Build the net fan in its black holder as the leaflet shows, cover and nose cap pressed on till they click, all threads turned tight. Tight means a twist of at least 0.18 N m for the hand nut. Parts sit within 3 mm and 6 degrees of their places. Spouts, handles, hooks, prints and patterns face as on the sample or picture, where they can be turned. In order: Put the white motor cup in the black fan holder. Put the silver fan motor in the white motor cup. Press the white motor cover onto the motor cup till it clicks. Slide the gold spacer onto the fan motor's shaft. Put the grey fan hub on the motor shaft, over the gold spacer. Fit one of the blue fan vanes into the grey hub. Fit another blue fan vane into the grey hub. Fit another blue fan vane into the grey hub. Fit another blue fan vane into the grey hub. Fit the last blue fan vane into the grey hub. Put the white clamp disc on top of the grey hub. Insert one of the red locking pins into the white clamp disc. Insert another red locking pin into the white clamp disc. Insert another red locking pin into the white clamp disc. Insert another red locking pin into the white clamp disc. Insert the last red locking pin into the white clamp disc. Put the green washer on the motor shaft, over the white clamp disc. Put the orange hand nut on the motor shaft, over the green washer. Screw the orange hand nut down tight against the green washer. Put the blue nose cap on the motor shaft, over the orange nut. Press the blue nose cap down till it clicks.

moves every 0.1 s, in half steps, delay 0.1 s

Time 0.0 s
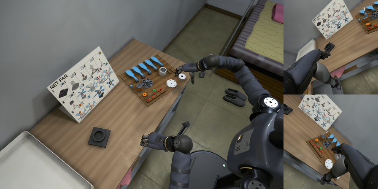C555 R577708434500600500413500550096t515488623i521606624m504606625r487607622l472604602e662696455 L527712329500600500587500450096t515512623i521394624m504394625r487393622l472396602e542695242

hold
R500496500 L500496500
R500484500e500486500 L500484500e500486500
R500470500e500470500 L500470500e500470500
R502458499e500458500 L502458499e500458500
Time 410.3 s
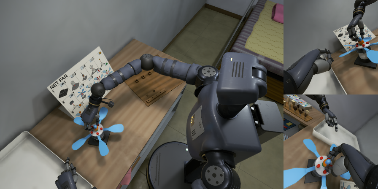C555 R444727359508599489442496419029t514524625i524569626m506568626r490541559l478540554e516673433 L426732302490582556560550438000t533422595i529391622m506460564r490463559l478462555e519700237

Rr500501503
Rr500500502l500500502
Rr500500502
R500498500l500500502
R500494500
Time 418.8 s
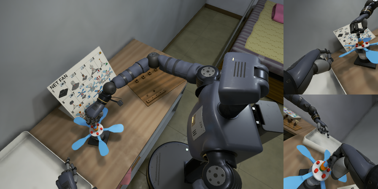C555 R444724360483593466440463429000t521544580i517548625m506544574r490540566l478538559e525681444 L427732302489582556560550438000t533422595i529391622m506460564r490463559l478462555e519700237

R502514504
R501504502i500499500
R500494500
R500488500
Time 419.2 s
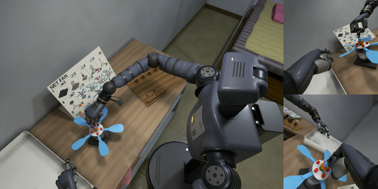C555 R445724360484593467439464429000t521544580i517548624m506544574r490540566l478538559e525680445 L427732302490582556560550438000t533422595i529391622m506460564r490463559l478462555e519700237

R501486502
R503488501i500501500
hold
hold
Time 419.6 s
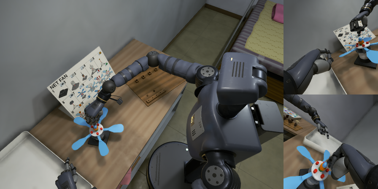C555 R445722360485593468439466429000t521544580i517546624m506544574r490540566l478538559e525679445 L426732302490582556560550438000t533422595i529391622m506460564r490463559l478462555e519700237

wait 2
R500500500
hold
R497504499
R496510497
R496512497
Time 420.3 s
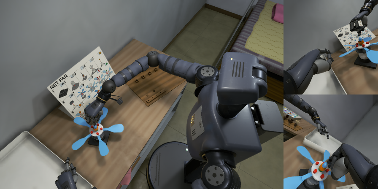C555 R444722360485593468439465428000t521544580i518545624m506544574r490540566l478538559e525679445 L426732302490582556560550438000t533422595i529391622m506460564r490463559l478462555e519700237

R498510501
R501510502
R501512502
R500514500
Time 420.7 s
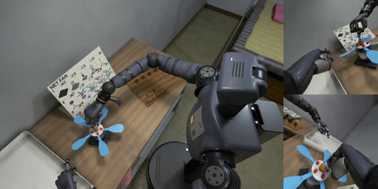C555 R444724360485593468439465429000t521544580i518545624m506544574r490540566l478538559e525680444 L426732302490582556560550438000t533422595i529391622m506460564r490463559l478462555e519700237

R500518500
R500520500i499503501
R503522501
hold
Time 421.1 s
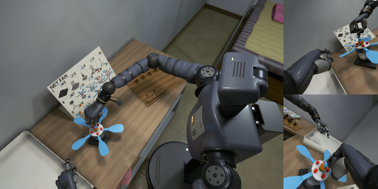C555 R444724360484593467439464429000t521544580i518546624m506544574r490540566l478538559e525681444 L427732302489582556560550438000t533422595i529391622m506460564r490463559l478462555e519700237

R501522502i499504501
hold
Ri499504501
hold
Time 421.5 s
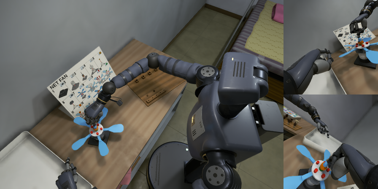C555 R444724360484593467439464429000t521544580i517546624m506544574r490540566l478538559e525681444 L427732302489582556560550438000t533422595i529391622m506460564r490463559l478462555e519700237

R502526499
R502528499i499505502
R503530501
hold
R500530500
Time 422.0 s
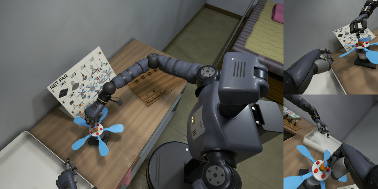C555 R444724360484593467439464429000t521544580i517549625m506544574r490540566l478538559e525681444 L427732302489582556560550438000t533422595i529391622m506460564r490463559l478462555e519700237

Ri499504501
Ri500501500
hold
Ri500499500
